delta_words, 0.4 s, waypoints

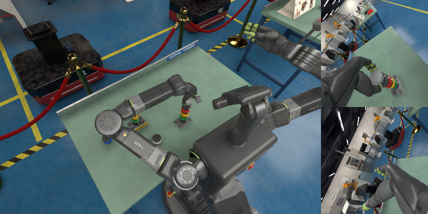R 360 407 646, -93 -7 36, 33 26 91, 96, tips 15 -12 123, 21 106 124, 4 106 125, -13 107 122, -28 104 102. L 151 748 549, -1 100 0, -66 0 -75, 42, tips 16 -18 124, 24 -75 125, 6 -76 125, -10 -42 56, -22 -42 51. Base. Camera 970, 1 83 56, 100 -1 0

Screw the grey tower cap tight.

R right 0 tipaway 0t500500500 L down 1 cw 49 close 15t499476494i498512498m500512497r500500500l500500500
